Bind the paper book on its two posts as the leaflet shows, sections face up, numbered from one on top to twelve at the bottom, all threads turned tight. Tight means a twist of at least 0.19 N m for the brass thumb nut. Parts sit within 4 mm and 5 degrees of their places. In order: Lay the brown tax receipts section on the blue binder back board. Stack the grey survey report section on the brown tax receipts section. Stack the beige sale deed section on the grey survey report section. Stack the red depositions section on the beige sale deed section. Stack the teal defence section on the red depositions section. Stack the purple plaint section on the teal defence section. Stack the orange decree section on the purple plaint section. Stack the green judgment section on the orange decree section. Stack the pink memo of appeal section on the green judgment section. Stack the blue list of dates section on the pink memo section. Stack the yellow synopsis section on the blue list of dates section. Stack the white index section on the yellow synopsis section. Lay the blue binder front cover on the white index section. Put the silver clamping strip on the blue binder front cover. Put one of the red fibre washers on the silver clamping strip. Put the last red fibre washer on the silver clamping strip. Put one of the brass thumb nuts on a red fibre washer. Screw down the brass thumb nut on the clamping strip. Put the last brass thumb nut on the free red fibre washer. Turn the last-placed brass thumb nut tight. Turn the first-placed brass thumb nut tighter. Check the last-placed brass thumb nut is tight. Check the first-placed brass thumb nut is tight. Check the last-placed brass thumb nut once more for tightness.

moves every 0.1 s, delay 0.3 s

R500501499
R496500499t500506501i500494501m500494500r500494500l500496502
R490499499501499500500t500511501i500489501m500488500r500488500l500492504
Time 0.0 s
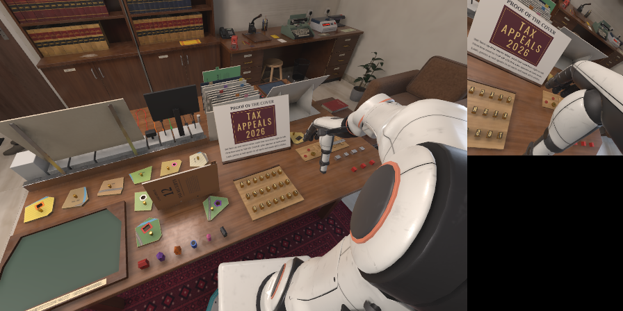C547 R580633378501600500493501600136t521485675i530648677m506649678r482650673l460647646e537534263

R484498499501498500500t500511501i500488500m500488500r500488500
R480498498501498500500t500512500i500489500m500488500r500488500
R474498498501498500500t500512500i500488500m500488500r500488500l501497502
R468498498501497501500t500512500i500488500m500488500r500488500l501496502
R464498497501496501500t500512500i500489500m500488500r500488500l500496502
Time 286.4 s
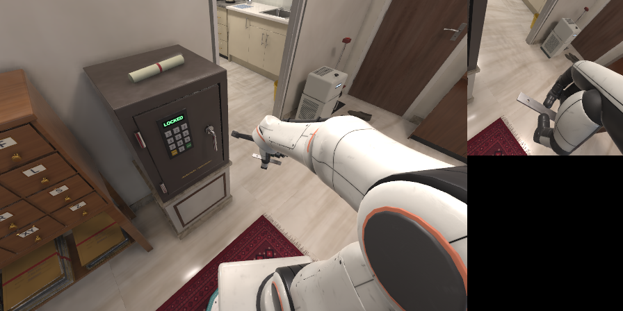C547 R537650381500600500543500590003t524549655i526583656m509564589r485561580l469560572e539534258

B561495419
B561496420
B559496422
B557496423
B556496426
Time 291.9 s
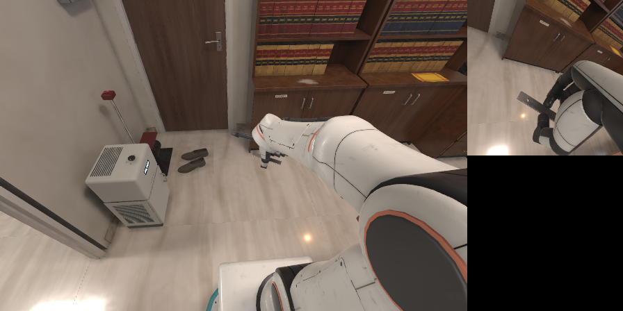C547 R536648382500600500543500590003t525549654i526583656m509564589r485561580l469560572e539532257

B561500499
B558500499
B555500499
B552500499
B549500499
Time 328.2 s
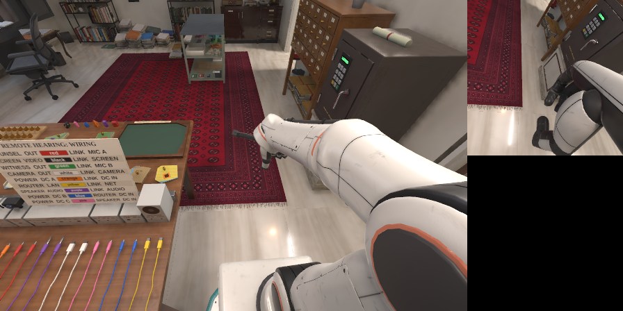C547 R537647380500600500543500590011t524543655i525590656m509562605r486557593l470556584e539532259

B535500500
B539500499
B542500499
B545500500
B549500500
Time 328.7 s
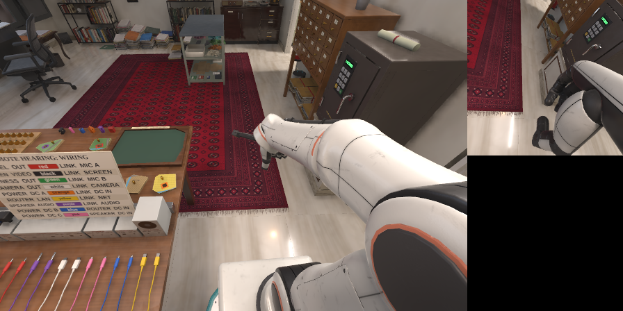C547 R537647380500600500543500590011t524543655i525590656m509562605r486557593l470556584e539532259

B552500499
B555500499
B558500499
B561500499
B563500500
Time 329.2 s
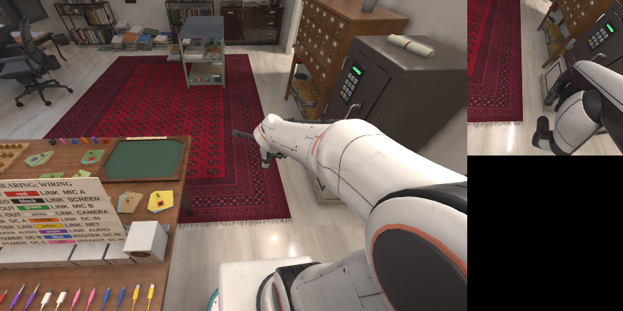C547 R537647380500600500543500590011t524543655i525590656m509562605r486557593l470556584e539532259

B565500500
B566500499
B569500499
B570500499
B571500499
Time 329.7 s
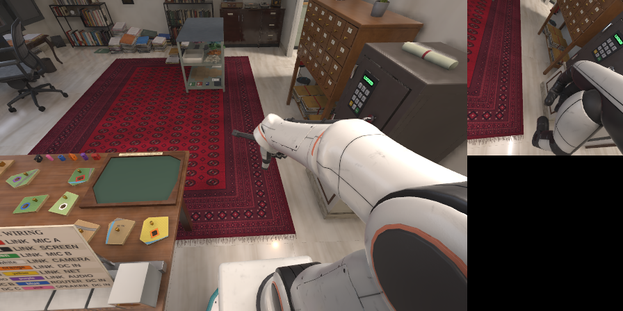C547 R537648380500600500543500590011t524543655i525590656m509562605r486557593l470556584e539532259

B573500499
B573500499
B574500499
B574500499
B574500499
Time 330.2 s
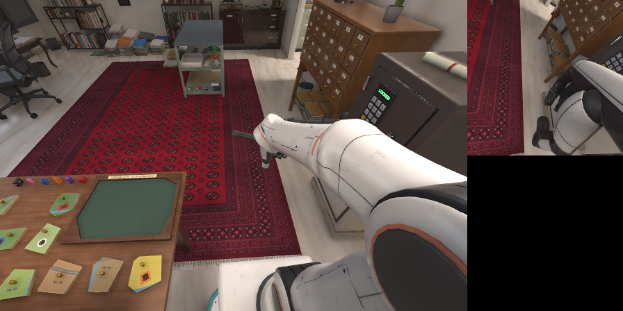C547 R537647380500600500543500590011t524543655i525590656m509562605r486557593l470556584e539532259

B576500499
B574500499
B574500499
B573500499
B576499500
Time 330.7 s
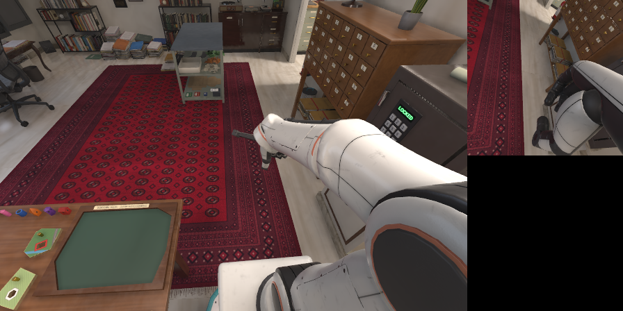C547 R537648380500600500543500590011t524543655i525590656m509562605r486557593l470556584e539532259

B574499499
B570500499
B566500499
B564500499
B561500499
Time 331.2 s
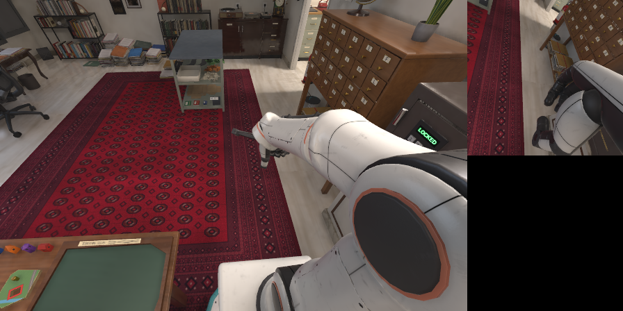C546 R537648386500600499543501590011t524543655i525590656m509562605r486557593l470556584e537533271

B559500499
B558500500
B556500500
B553500499
B551500499
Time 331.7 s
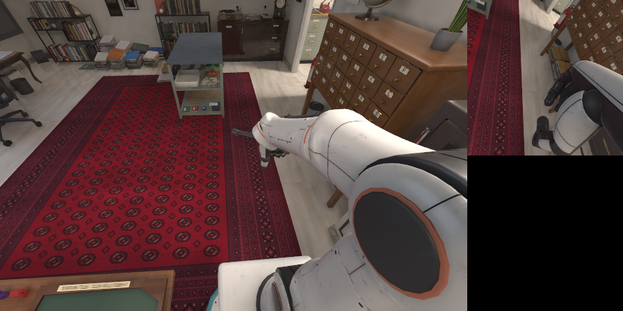C546 R537648386500600500543500590011t524543655i525590656m509562605r486557593l470556584e538533272

B547500500
B547500500
B547500499
B538500499
B531500500
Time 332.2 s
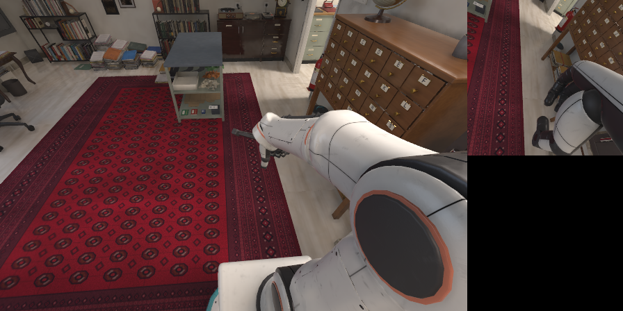C547 R537650383500600499543501590011t524543655i525590656m509562605r486557593l470556584e539533264

B526500500
B522500500
B519500499
B516500500
B512500500
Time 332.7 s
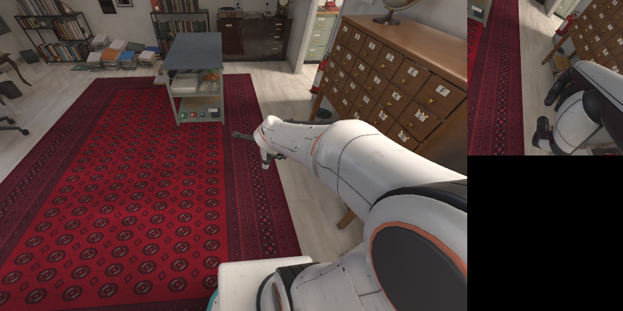C547 R537649380500600500543500590011t524543655i525590656m509562605r486557593l470556584e539534259

B508500500
B504500500
hold
hold
hold
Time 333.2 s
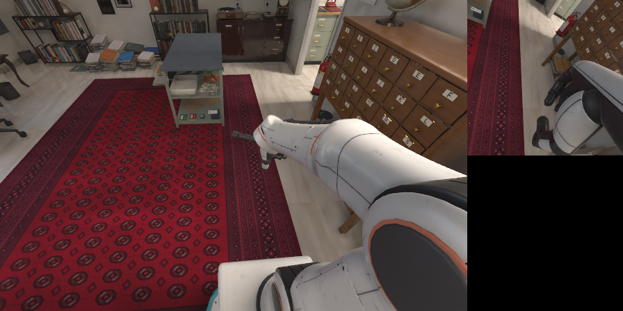C547 R537649380500600500543501590011t524543655i525590656m509562605r486557593l470556584e539534259

B501500502
B504500507
B508500513
B513500520
B517500526
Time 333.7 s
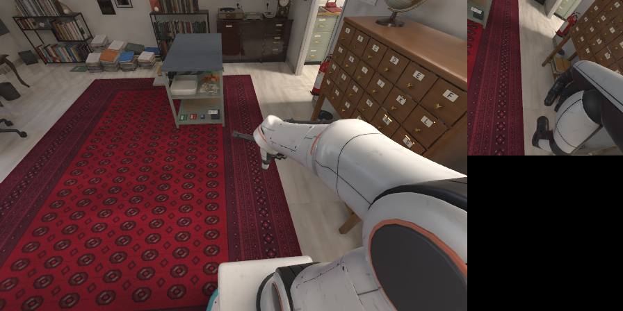C547 R537649380500600500543500590011t524543655i525590656m509562605r486557593l470556584e539534259

B521500533
B524500539
B528500545
B531501551
B535501556
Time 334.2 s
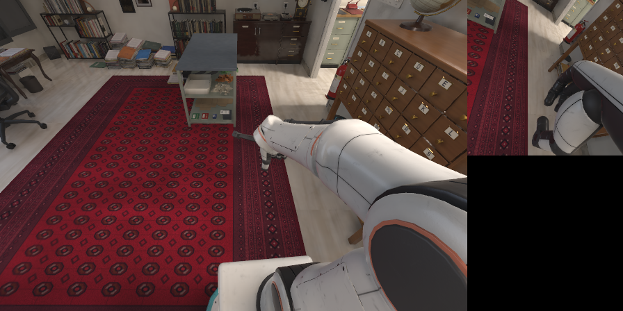C547 R537649380500600500543500590011t524543655i525590656m509562605r486557593l470556584e539534259

B537501561
B540502566
B542502568
B546502573
B547502576
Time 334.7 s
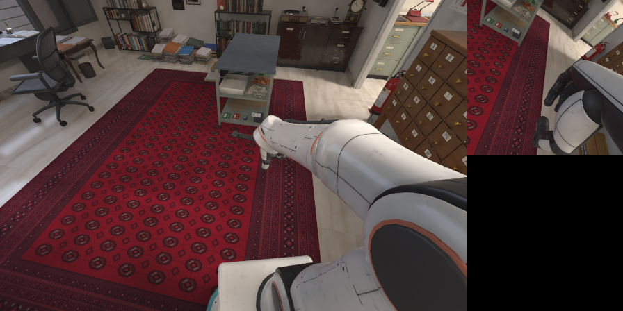C547 R537648380500600500543500590011t524543655i525590656m509562605r486557593l470556584e539534259

B548502578
B549503581
B550503582
B551503583
B551502583
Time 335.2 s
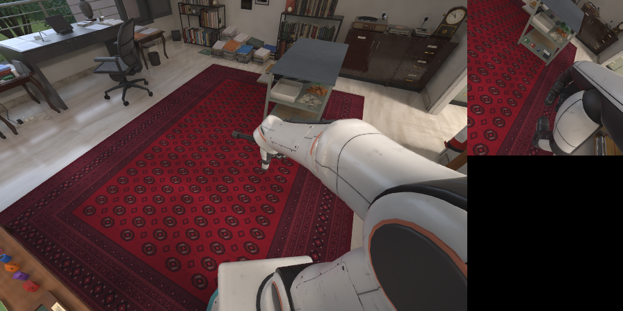C547 R537649380500600500543500590011t524543655i525590656m509562605r486557593l470556584e539534260

B551502583
B551503582
B551503583
B549503579
B548502578
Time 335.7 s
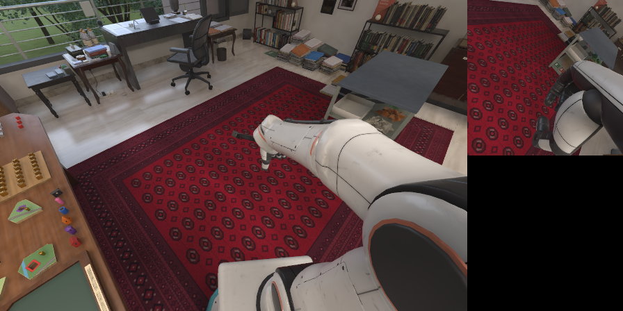C547 R537649380500600500543500590011t524543655i525590656m509562605r486557593l470556584e538534259

B545502574
B544502572
B541502567
B539501564
B536501558
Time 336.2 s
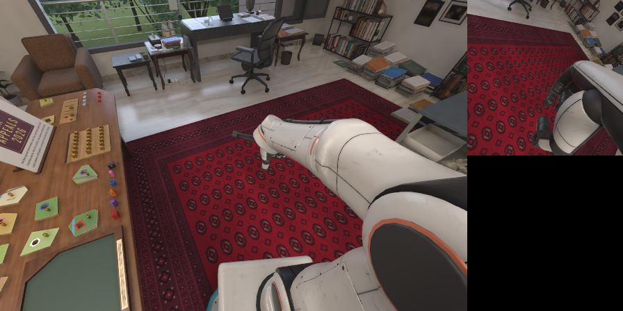C547 R537649380500600500543500590011t524543655i525590656m509562605r486557593l470556584e539534259

B533501553
B529501548
B526500542
B522500536
B518500530
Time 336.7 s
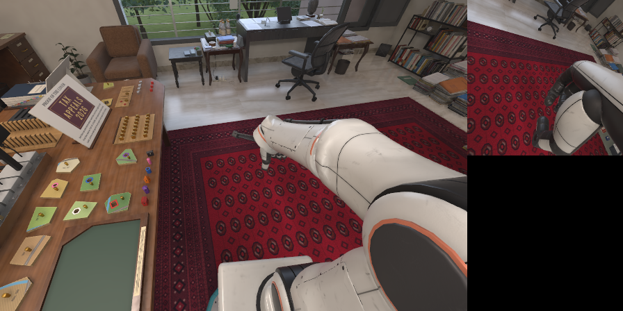C547 R537649380500600500543500590011t524543655i525590656m509562605r486557593l470556584e539534259

B514500523
B511500517
B507500510
B503500504
B503499502
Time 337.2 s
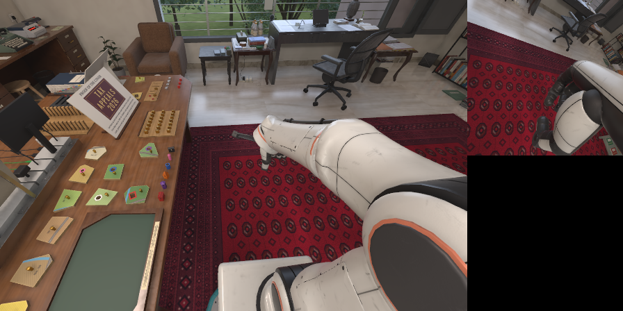C547 R537649380500600500543500590011t524543655i525590656m509562605r486557593l470556584e539534259

B507497504
B512495506
B517494508
B522493511
B527491514
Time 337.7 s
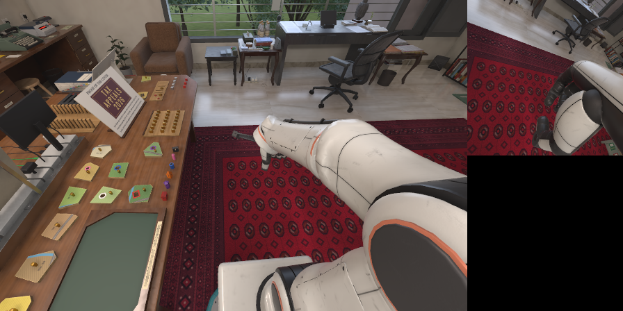C547 R537648380500600500543500590011t524543655i525590656m509562605r486557593l470556584e539534260

B531489516
B536488519
B540487521
B544486523
B547485524
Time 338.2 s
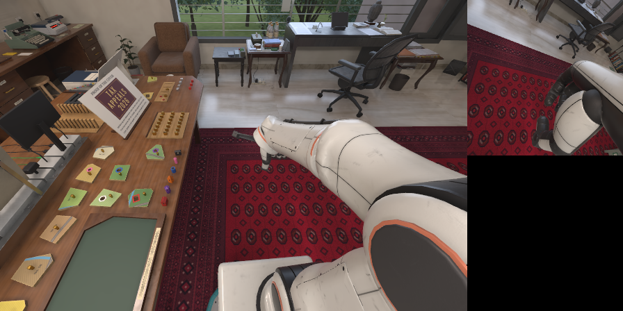C547 R537648380500600500543500590011t524543655i525590656m509562605r486557593l470556584e539534259

B551483526
B554482528
B558481530
B560481531
B563480533
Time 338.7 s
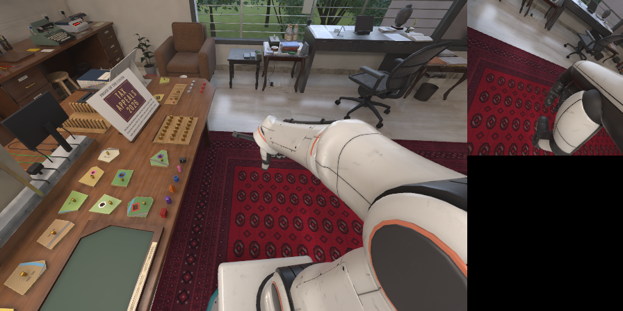C547 R537648380500600500543500590011t524543655i525590656m509562605r486557593l470556584e539534260

B566479534
B566479534
B567479535
B569478536
B570478536
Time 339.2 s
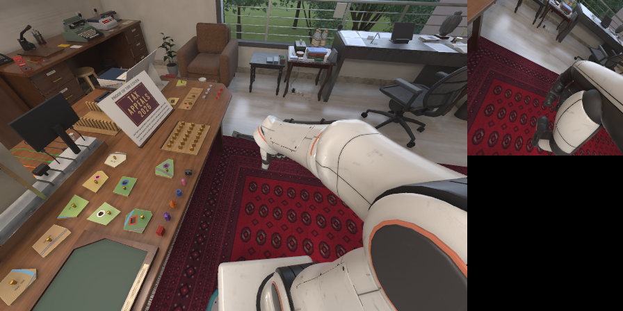C547 R537649380500600500543500590011t524543655i525590656m509562605r486557593l470556584e539534259

B570478536
B570478536
B570478536
B570478536
B568478535
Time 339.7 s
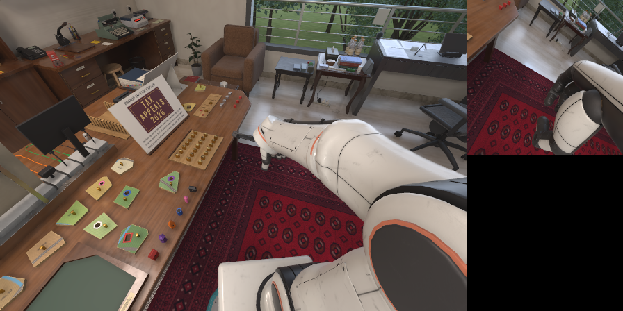C547 R537649380500600500543500590011t524543655i525590656m509562605r486557593l470556584e539534259

B567479534
B566480534
B563480533
B560480532
B558481531
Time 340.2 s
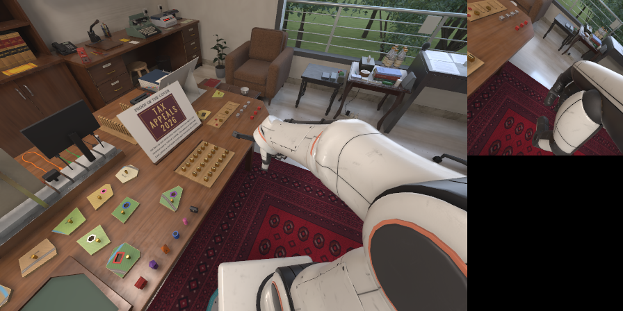C547 R537649380500600500543500590011t524543655i525590656m509562605r486557593l470556584e538534259

B555482528
B551484526
B548485525
B545485523
B541486521
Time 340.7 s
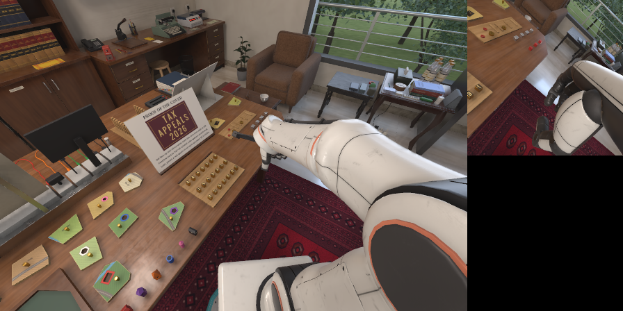C547 R537649380500600500543500590011t524543655i525590656m509562605r486557593l470556584e538534259

B536488519
B531490517
B527491514
B523492512
B519493509
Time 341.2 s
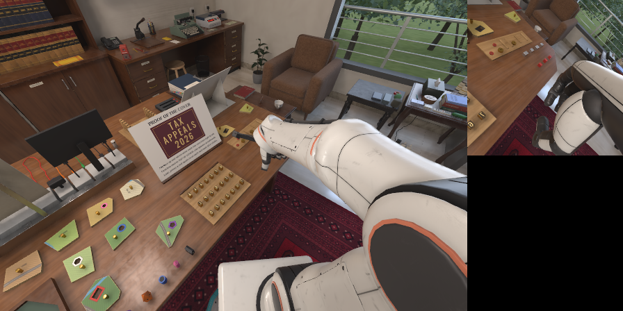C547 R537649380500600500543501590011t524543655i525590656m509562605r486557593l470556584e539534259

B514495507
B508498505
hold
hold
hold
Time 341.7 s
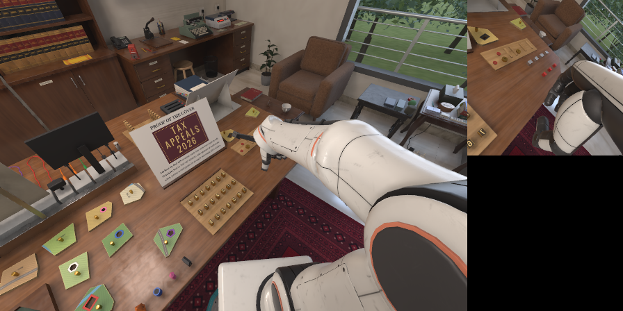C547 R537649379500600500543501590011t524543655i525590656m509562605r486557593l470556584e538534258

hold
R495500507500496500500
R489501517500490500500
R485510531500484500500
R483521541501479500500
